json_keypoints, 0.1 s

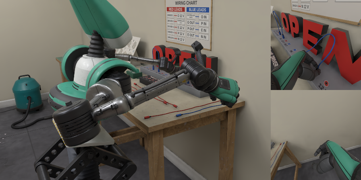R 346 -418 252, 33 61 -72, 88 -48 -1, 11, tips 15 28 124, 15 66 125, 6 44 74, -10 40 66, -22 39 59. L 747 318 77, 62 -35 -70, -50 -87 -1, 0, tips 18 -37 124, 17 -53 125, 6 -45 63, -11 -43 56, -22 -42 51. Base. Camera -262 -1087 578, 40 86 -31, 90 -44 -6
{"right": {"points": [306.4, -492.0, 338.1, 332.3, -410.9, 252.1, 359.8, -426.0, 251.8], "thumb": [15.1, 28.4, 124.0], "index": [15.4, 66.0, 125.5], "middle": [6.1, 43.6, 74.4], "ring": [-9.5, 40.1, 65.8], "little": [-21.5, 38.7, 59.2]}, "left": {"points": [673.3, 359.7, 161.3, 742.5, 309.0, 76.8, 752.4, 326.4, 76.9], "thumb": [17.5, -37.1, 124.2], "index": [16.8, -53.3, 124.9], "middle": [6.4, -44.7, 62.7], "ring": [-10.5, -42.5, 55.8], "little": [-22.0, -41.7, 51.1]}, "base": [0.0, 0.0, 0.000]}

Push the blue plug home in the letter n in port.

{"right": {"points": [308.9, -491.2, 338.2, 334.5, -410.0, 252.1, 362.3, -425.4, 251.8], "thumb": [15.1, 28.5, 124.0], "index": [15.6, 66.2, 125.6], "middle": [6.0, 43.5, 74.5], "ring": [-9.5, 39.7, 65.1], "little": [-21.4, 38.7, 59.2]}, "left": {"points": [675.3, 360.2, 153.0, 743.2, 309.7, 67.3, 753.1, 327.1, 67.3], "thumb": [16.7, -53.2, 118.7], "index": [19.4, -38.2, 118.4], "middle": [6.4, -44.7, 62.5], "ring": [-10.8, -42.8, 55.4], "little": [-21.6, -41.7, 51.1]}, "base": [0.1, -0.1, 0.000]}
